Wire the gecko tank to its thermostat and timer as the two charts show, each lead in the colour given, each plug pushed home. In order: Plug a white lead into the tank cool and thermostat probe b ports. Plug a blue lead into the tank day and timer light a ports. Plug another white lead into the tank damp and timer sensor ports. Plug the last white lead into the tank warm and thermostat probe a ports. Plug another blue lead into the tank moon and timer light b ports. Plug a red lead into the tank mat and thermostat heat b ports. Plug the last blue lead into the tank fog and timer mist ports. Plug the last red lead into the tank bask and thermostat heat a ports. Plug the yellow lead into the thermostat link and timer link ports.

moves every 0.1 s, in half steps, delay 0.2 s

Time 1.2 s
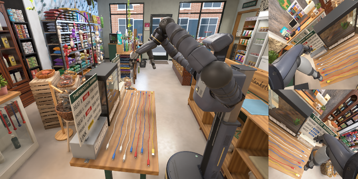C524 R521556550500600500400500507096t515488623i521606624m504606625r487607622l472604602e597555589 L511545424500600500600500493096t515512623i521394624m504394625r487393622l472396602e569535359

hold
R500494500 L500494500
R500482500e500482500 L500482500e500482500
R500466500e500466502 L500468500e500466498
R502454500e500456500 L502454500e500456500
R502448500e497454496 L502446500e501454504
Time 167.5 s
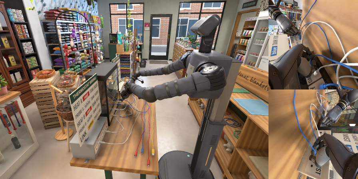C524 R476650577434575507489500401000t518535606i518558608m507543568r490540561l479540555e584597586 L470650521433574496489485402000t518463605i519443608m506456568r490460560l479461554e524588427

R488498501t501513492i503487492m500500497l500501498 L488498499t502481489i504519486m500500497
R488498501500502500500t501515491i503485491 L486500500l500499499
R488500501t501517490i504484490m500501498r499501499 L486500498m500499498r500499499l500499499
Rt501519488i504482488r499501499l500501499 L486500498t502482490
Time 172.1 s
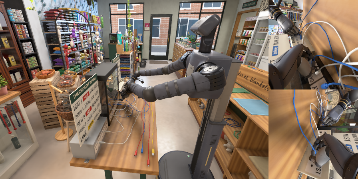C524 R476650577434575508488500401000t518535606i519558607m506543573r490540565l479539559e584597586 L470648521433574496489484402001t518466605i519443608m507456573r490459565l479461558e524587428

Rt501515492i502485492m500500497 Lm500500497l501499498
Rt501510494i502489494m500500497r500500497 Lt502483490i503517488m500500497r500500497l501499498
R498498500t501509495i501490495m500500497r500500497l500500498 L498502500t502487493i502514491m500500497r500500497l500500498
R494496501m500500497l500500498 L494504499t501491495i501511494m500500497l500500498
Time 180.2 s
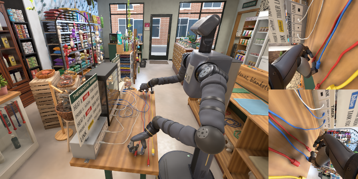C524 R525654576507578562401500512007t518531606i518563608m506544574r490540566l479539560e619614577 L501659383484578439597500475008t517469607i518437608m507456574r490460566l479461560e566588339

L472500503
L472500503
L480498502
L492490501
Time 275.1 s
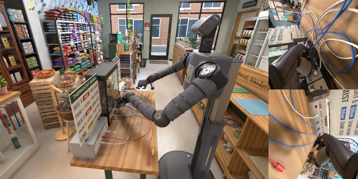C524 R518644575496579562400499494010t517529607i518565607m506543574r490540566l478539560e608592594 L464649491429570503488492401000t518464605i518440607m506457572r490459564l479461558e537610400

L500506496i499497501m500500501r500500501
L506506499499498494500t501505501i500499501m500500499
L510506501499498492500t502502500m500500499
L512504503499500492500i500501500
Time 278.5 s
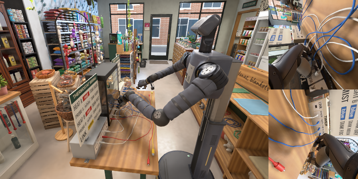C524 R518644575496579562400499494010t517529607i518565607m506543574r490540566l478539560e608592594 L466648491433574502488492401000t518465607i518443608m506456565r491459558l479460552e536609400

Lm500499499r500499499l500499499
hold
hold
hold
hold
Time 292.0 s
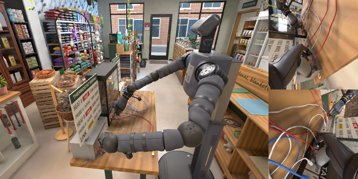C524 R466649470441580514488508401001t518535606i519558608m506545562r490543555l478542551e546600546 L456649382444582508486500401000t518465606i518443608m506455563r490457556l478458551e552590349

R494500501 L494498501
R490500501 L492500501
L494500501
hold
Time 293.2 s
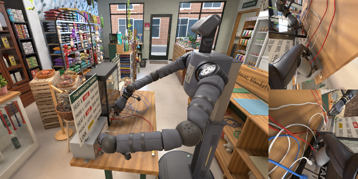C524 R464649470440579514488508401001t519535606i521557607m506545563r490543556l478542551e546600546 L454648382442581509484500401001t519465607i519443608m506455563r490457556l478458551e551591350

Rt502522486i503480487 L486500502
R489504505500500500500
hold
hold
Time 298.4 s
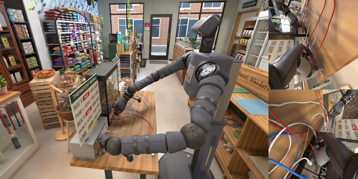C524 R464649470435575513489509401001t519535606i519557608m506545563r490542556l478541551e547601546 L453649382434575508488500401001t519465606i519443608m506455563r490458556l478458551e554593348

R487500508 L488498497
R485500508 L486498498
R481500508 L482500498500498500500
R477500511 L478500498
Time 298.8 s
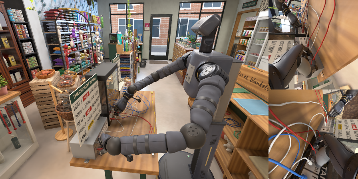C524 R464649470435575513489509401001t519535606i519557608m506545563r490543556l478542551e547601546 L453649382434575508487500401001t520465606i519443607m506455563r490457556l478458551e554593349

R473502511500500502500 L474500499500498502500
R473502511501500506500 L474500499501498506500
R475502511501502512500 L475500497501498510500
R481504510501502510500 L481502496501498510500
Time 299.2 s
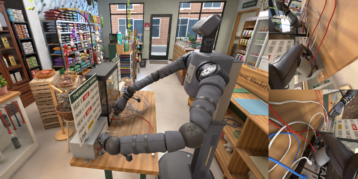C524 R463649470434574513490508401001t519535606i519557608m506545563r490543556l478542551e547601546 L452649383434574509487500401001t522465605i519443607m506455563r490457556l478458551e553593350

hold
hold
R491500505500500500500t501517490i503483489 L492500497t498485491i503515491
R498500500t500506497i501494497 L500500500500500500500t499495498i501506498
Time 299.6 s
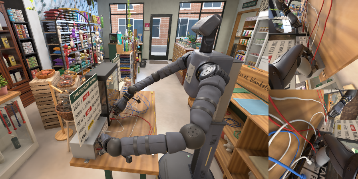C524 R462649470431571513490508401000t519536606i519557608m506545563r490543556l478542551e548602546 L452649383430571509487500401001t522465605i519443607m506455563r490457556l478458551e554594350

R500498500500500500500t500499500i500501500 L502498500t500501500i500499500
R502494502t500498500i500502500 L502496500t500502500i500498500
R508486501t500496501i499504500 L506488499t501504501i500496499
R518476500500500498500t500495500i500504499 L516476498500500498500t500504501i499496500
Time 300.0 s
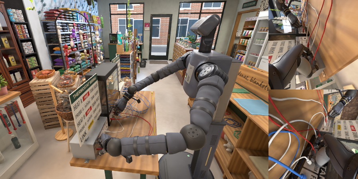C524 R462648470431571512490508401002t519535606i519559609m506545563r490543556l478542551e548602547 L452648383430571509487500401002t522466606i519442607m506455563r490457556l478458551e555594348

R538466498499500494500i499506499m500499505r500498504l500498504 L536466496499500492500t498504500i499495500m500501505r500502504l500502504
R555460502499504490500t499497500i499504499m500498507r500499503l500499503 L554462494499498488500t496502500i499496501m500501506l500501503e535458456
R568472529499516488500t499499500i499502500m500499509r500498507l501498506 L564470497499486490500m500500506r500502507l501502506e550448448
R571486558497526492500m500500506r500499504l501500503 L568484500499472492500m500500506r500500504l501501503
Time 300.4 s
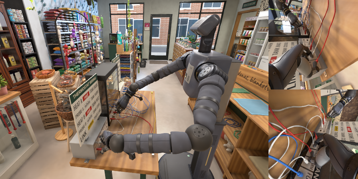C524 R470642470434574513490508401009t519530606i518565608m506543567r490542559l478540553e550602552 L459642382434574508488500401009t520471606i518437607m507456566r490459559l478460553e561588341

R567494575497532494500m500501504r500500504l500500503 L565494507499468494500t499500500m500500505r500500504l500500502
R562498582498534496500m500500502r500500502l500500502 L557498510500466496500t499500500m500501505l500500502
R553502575498532498500m500500502r500500502e554510548 L545500509502468498500m500500502r500500502l500501502
R546502565500530500500 L539502506502472498500m500500501r500500502l501501503
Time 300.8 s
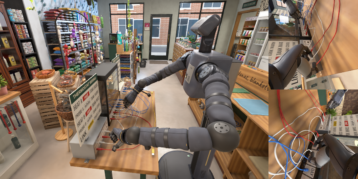C524 R484640483441577523471507404010t518529606i518565608m506544573r490541563l478540557e558605560 L472640382437577494508499400010t518471606i518436607m507456572r490459563l478460556e570579334

R541502560500528500500r500500502l501500501 L537502506502476498500
R539502558500526500500r500499501 L535500506502476498500r500501501
R539502558500524500500r500499501 L533502506500476498500
R541502562498526500500l500499501 L533502508500474500500e524508495
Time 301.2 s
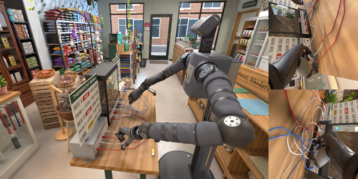C524 R494640498448578535451506413010t518530606i518565608m506543574r490541565l479540559e570607570 L481640383440578482528500404009t518471606i518436607m507456574r490459565l479461559e576570330

R546504573498532500500 L539502508500470500500e528516497
R553504581500536500500 L543502507500466500500
R556504584500536500500 L543502507500464502500
R554504586500536500500 L543502507500464502500
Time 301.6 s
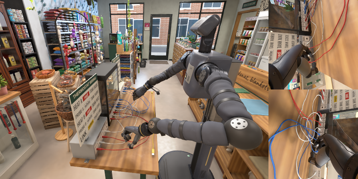C524 R504641514456578544433504426010t518530606i518565608m506543574r490540566l479539560e581607577 L490641384446579470547500412009t518471606i518436607m507456574r490460566l479461559e581571329

R554504586500536500500 L545504509500464500500
R554506585500536502500 L545504509500464500500
R554506585500536502500e552460534 L543506507500464500500
R554508586500538500500e548454535 L545508507498464500500
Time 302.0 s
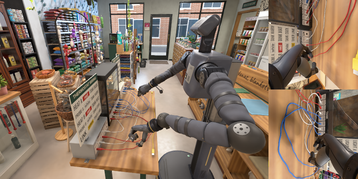C524 R517641533469579554415503447010t518530606i518565608m506543574r490540566l479539560e595602586 L500642386455579457570500428009t518471606i518436607m507456574r490460566l479461559e585575329

R554510586500538500500e546450531 L545508509498464498500
R554510585500536502500 L545510509500464498500
R554512585500536502500 L545512507500466500500
R554516585502536502500 L545516507498466500500
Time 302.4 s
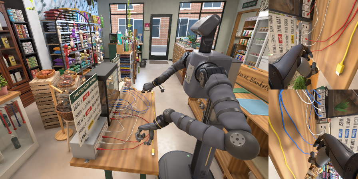C524 R530643553485579560404502473010t518530606i518565608m506543574r490540566l479539560e607592594 L510643387469579447587501450009t518471606i518436607m507456574r490460566l479461559e588587332

R552520585502534500500 L545520505498464498500
R547524579500532500500 L543524505500466498500
R538526566500526502500 L537528504500472498500
R528528549502518500500 L526530501498480500500e511532523
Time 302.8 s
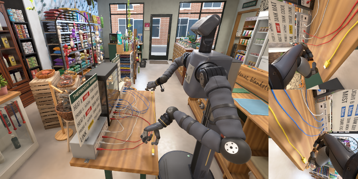C524 R542647571500578562400501499010t518530606i518565608m506543574r490540566l479539560e615579599 L521647388484579440597500475009t518471606i518436607m507456574r490460566l479461559e592601339

R517524528500510500500 L514528498498488500500
R507518511500506500500 L506520495
R502508504 L502510498
R500504500 L500504498
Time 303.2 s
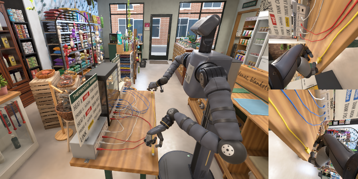C524 R548653581507578562401500511010t518530606i518565608m506543574r490540566l479539560e617574600 L526653388492578438599500488009t518471606i518436607m507456574r490460566l479461559e595608345

hold
L500500500500498500500
hold
L500500500500500500500
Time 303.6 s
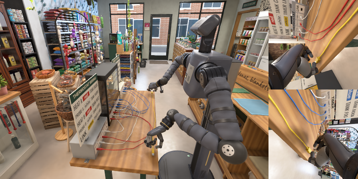C524 R548654581507578562401500512010t518530606i518565608m506543574r490540566l479539560e617575600 L526654387492578438599500488009t518471606i518436607m507456574r490460566l479461559e595608345

R500502500 L500504500
R502514500 L500514502
R502524498 L500524504
R502526498 L500526502
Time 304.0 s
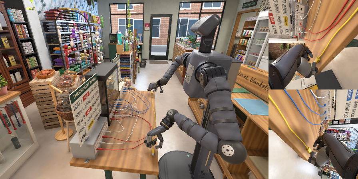C524 R548654581507578562401500512010t518530606i518565608m506543574r490540566l479539560e617575600 L526654388493578438599500488009t518471606i518436607m507456574r490460566l479461559e595608345

R502522500 L500522502
R502516500 L500516500
R502510500 L500510500
L500506500
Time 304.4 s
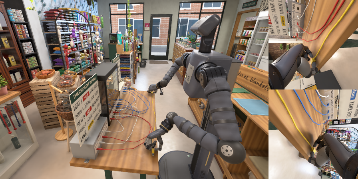C524 R548659581507578562401500512010t518530606i518565608m506543574r490540566l479539560e617579599 L526660388493578438599500488009t518471606i518436607m507456574r490460566l479461559e596610347

hold
hold
Rt500505500i501495500 Lt500496501i500504501
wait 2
Ri500495500 L502506498t501497500i501505500
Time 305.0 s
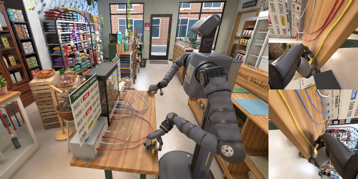C524 R548660581507578562401499512009t517530606i518565608m506543574r490540566l479539560e617580598 L526660388492578438599501489009t517470606i518436607m507456574r490460566l479461559e596610347

Rt500498499i500498499 Li501505500
R502504500500500498500t501506496i502491495m500500498r500500498l500500498 Lt501502500i500503500
Rt502514492i503485491m500500497r500500497l501500497 Lt501497497i501505497l500500499
Rt502518490i503483490m500500497 Lt502488493i502512493m500500497r500500497l500500498
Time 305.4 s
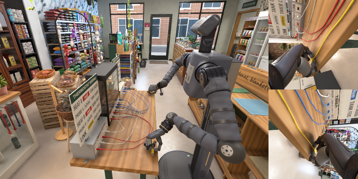C524 R548660581507578562401499512004t517533606i518561608m506543574r490540566l479539560e617580598 L526660388492579439599501488003t517466607i518439608m507456574r490460566l479461559e596610347

Rm500500497r500500497l501501497 Lt503481489i504518489l501500497
Rt502519490i503482490m500500497r500500497 L504506500498500498500m500500497
Ri502481489m500500497l501501498 Lt503481490i504518490m500500497r500500497l501499497
Rt502519489m500500497r500500497l500500498 Lm500500497
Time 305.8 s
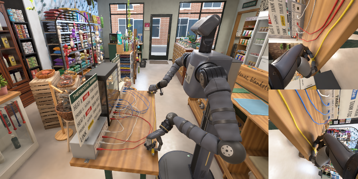C524 R548660581507578562401500512002t518534605i520560607m506543570r490540562l479539556e617580598 L526660388492578438599501488003t517466605i518440607m507456571r491460563l479461557e596611347

R502500498 L502502500t503481489i504519489m500500497r499500497l500500498
R500492498m500500497r500501497l500500498 L502494500m500500497r499500497l500500498
R495480494 L498482504
R488466487t502516490i502484490m500500497r500501498l500501498 L491466513t502484490i504516490m500500497r500499497l500499498
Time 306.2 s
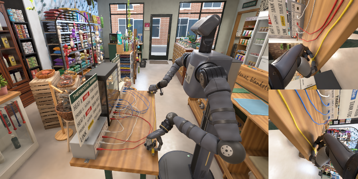C524 R548660581507578562401500512002t518534606i519560608m506543567r490540559l479540554e617580598 L526660388492578438599500489002t517466606i518440607m507456568r491460561l479460555e596611347

R478458480500496500500t502512493i502488493m500500497r500501498l500501498 L481458524500502500500t501488493i502512493m500500497r500499497l500499498
R461456472500490500500t501508496i500491495 L468458536500510500500t500492495i502509495
R450462465500482500500m500501498r499501499l500501499 L458462541500520500500m500499498r500499499l500499499
R448472464500472500500t501508496m500502499r499501499 L458470537500528500500r500498499l500499499e462494500
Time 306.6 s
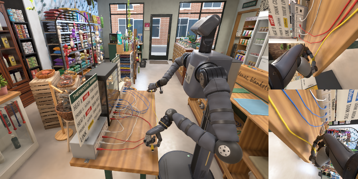C524 R544652577506578562400500509002t518535606i521560608m506543563r490541557l478541551e615579599 L523652392492578438599500487003t518466606i518440608m507456564r490459557l479460552e592614350

R452480467502466500500 L461480531500534500500
R456484471502464500500t502510494i502490494r500501500 L463484526500536500500t501490495i502510494
R459486472500464502500t502513493i503488493 L464486524500536500500t501487494i502512493
R461488474500464502500t502515492i503486492 L464488524500536500500t501485493i502514492
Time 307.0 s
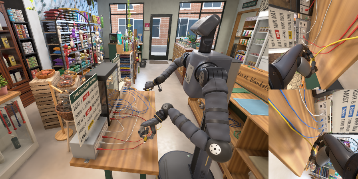C524 R534647570495578563400501491003t518534606i518560608m506545562r490542556l478542551e613581598 L514647399480578440595500468003t517466606i519440608m507455563r490458556l478459551e586612349

R461490474500464500500t502517490i503484490m500500501 L466490522500536500500t502484491i503516490
R461490476500464500500t502518489i501483488 L466490520500536502500t502482490i502518489
R461490476500464500500t502519488i502482487 L466490520500536502500t503481489i500518488
R461490476498464500500 L466492520500536500500
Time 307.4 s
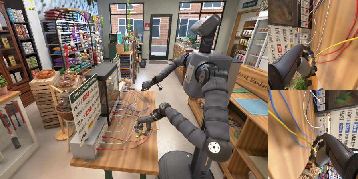C524 R524644564478577559407501464003t518534606i520559608m506545562r490543556l478542551e612580599 L506644405465577447583499444002t517465606i522441608m507455563r490457556l478459551e581607346

R461492476498464500500 L466492522502536500500i503519487
R459492476500464502500 L464492522502536500500
R457492477500464502500 L462492520500536500500
R455492477500464500500 L460494521500536500500
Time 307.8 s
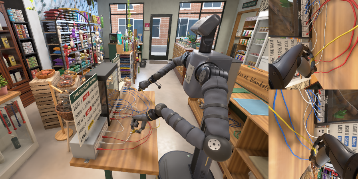C524 R515642559463577551420501440003t518534606i518560608m506545563r490543556l478542551e609579599 L498642410451577459564499423003t516466606i519440608m507455563r490457556l478459551e577601342

R455494477498464500500 L458494521502536500500
R453494477498464500500 L456494523502536500500
R449494478500464500500 L456494523500536500500
R447494478500464502500 L454494521500536500500
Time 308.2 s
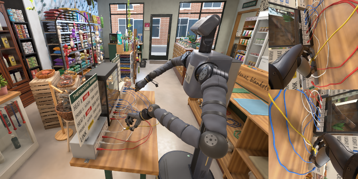C524 R505640553450577539439501420003t518534606i518560608m506545563r490543556l478542551e604579599 L489640416442577473541499409003t516466606i519440608m507455563r490457556l478459551e571595341

R447496478500464502500 L452496521502536500500
R445496478500464500500 L448496522502536500500
R445496480500466500500 L448496522500534500500
R450496482500470500500 L456496519500530500500
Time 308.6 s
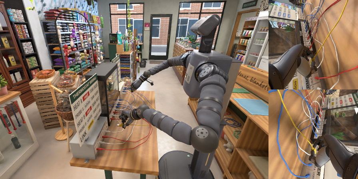C524 R491639547440577522466501406003t518534606i518560608m506545563r490543556l478542551e590578597 L477639422437577492511499401003t516466606i519440608m507455563r490457556l478459551e558588343

R462498486498476500500t502518489i504482489e460508484 L466498516502522500500
R477498491498484500500t502514492i503486492m500500499r500501499 L477498511502516500500t504482489i503518488
R487498493500492500500t501511494i502489494 L489498507500510500500t503486492i502514491r499499499l500499500
R495498494500496500500t500508495i502492495 Lt503491495i501510494m500499499l500499499
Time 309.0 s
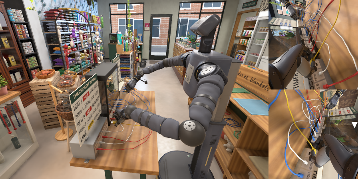C524 R482639543437577510485500401003t518534606i518560608m506545563r490543556l478542551e583579594 L468639426436577504493500400003t516466606i519440608m507455563r490457556l478459551e552587347

R498498498 L500500500t503492496i500509494
Le498494498
Ll500500501
hold
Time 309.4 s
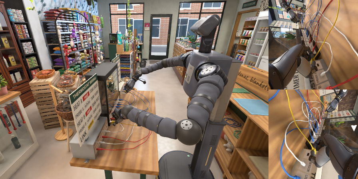C524 R480638542436577507489500401004t518534606i519559608m506545562r490543555l478542551e581580593 L466638427436577507489500401004t518466606i519441608m507454562r489457555l478458550e550588348

hold
R500510502500498500500 L498508500500502500500
R496520502502498498500 L496518500
R490528501502496496500 L492526501502504500500
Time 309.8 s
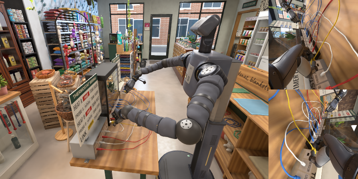C524 R479638542436577507489500401004t518534606i519559608m506545562r490543555l478542551e581580593 L466639427437577507489500401004t519467606i519441607m507454562r489457555l477457551e550587348

R486532502 L488532501502504498500
R486532502502498498500 L486532502
R486530502502498498500 L486526502500502500500
R488520501 L486520502500502500500
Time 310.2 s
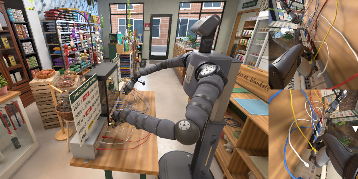C524 R478644543438578506491501400004t518534606i519559608m506545562r490543555l478542551e578584591 L465644427437577509486500401004t519466606i519441607m507454562r489457555l477457551e549590351

R490512501 L488512501
hold
L500500500
hold
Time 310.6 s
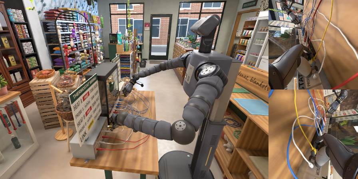C524 R475649543439579506492502400004t518534606i519559608m506545562r490543555l478542551e575587588 L461649428438578510485501401004t519467606i519441607m507454562r489457555l477457551e547593354

hold
R498500500 L498500500500502500500
R494500501 L496500500
R492498501 L492500501500502500500
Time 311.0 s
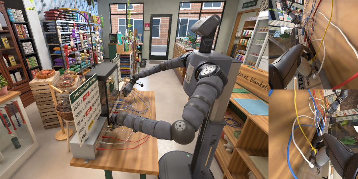C524 R475649543439579506492502400004t518534606i519559608m506545562r490543555l478542551e575587588 L461649428438578510485500401004t519467606i519441607m507454562r489457555l477457551e547593354

R492498501 L490500501
R494500501500498500500 Lt500491496i501508495m500501501r500500501l501501500
L498498498500500500500t499490495i501509495
R498500500 Lt499491496
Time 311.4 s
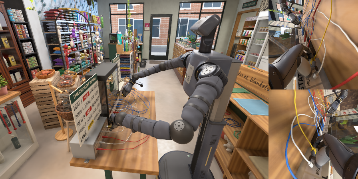C524 R473649543439579506492502400004t518534606i519559608m506545562r490543555l478542551e574587587 L460649428438578511484501401004t519467606i519441607m507454562r489457555l477457551e546593355

Rt501508496m500500501 Li502508496
Lt500488494i502511494
L502500500t500486493i502513492
L506498499t500488494i502511493r500500499
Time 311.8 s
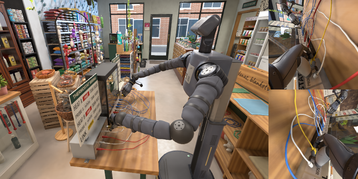C524 R473649543438579506493501400004t518534606i519559608m506545562r490543555l478542551e574587587 L460649428438578511483501401003t519467606i518441607m507455563r489457556l478458551e547593355

Rt500510496i501491495 Lt500489495i502510494
Rt500512495i501489494 Lt500492496i502508495
Rt501514493i502487492 L498500500
Rt501516491i503485491 L492500501
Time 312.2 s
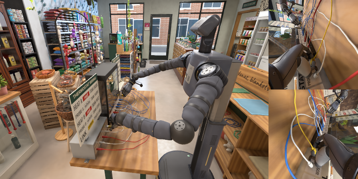C524 R473649543438579506493502400004t518534606i518559607m506545563r490543555l478542551e574587587 L461648427438578511484501401003t518466606i519441607m507455563r490457556l478458551e547593354

Rt502518490i504483489
Rt502519489i504482488
Rt502517490i503483489 Lt500489495i501510495
Rt502519489i504482488 Lt501487493i502512493
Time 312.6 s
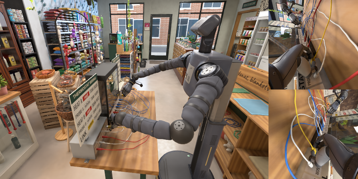C524 R473649543438579506493502400003t518534606i519560608m506545563r490543555l478542551e574587587 L460648428438578511484501401003t518467606i519441607m507455563r490457555l478458551e546593355

Rt502520488i504481488 L496502500t502483491i503515491
R492502503498500500500i505481487 L492502501t502481489i504517489
R488502503498500502500t502521487 L488500501500500502500t501483491i502516490
R484502504501500506500 L482500500t502481489i504517489
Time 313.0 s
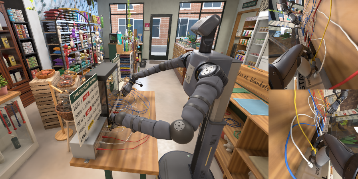C524 R473649543438579506493501400003t519534606i518560608m506545563r490543555l478542551e574588587 L460648428438578511483501401003t518467606i518441607m507455563r490457555l478458551e546593355

R480502504501502506500 L480502500500500504500t501479487i504519487
L484504502t502479488
hold
Lt501479488
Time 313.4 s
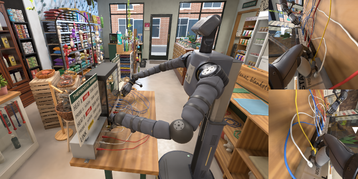C524 R472649543436577505493501400003t519534606i518560608m506545563r490543555l478542551e574589586 L459648428437577511483500401003t519466606i519441607m507455563r490457555l478458551e546594356

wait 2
R487502506 L486502502
L484502502
R483502506 L480502502
R477502507 L478502502
R475502509498500502500t500520488 L474504503500498502500
